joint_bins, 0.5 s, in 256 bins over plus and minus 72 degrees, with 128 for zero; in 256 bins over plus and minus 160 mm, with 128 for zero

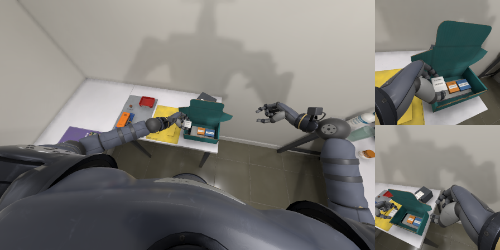R joints -3 42 5 115 74 -61 24, 472 -239 289, -2 71 -71, 100 3 0, 18, tips 15 24 124, 16 70 125, 6 44 75, -10 40 66, -22 39 60. L joints 12 44 -53 103 22 -21 76, 452 86 116, 2 -70 -71, -100 -3 0, 25, tips 15 -18 124, 15 -72 125, 7 -45 63, -10 -43 56, -22 -41 51. Torso joints 878. Base. Head 12 62. Camera 113 13 767, 45 10 -89, 21 -98 0

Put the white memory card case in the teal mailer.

128 128 128 128 128 128 128 46 128 128 128 128 128 128 128 128 128 128 128 128 128 128 128 131 95 127 114 110 114 128 27 128 128 128 128 128 128 128 128 128 128 128 128 128 128 128 127 128 128 128 128 128
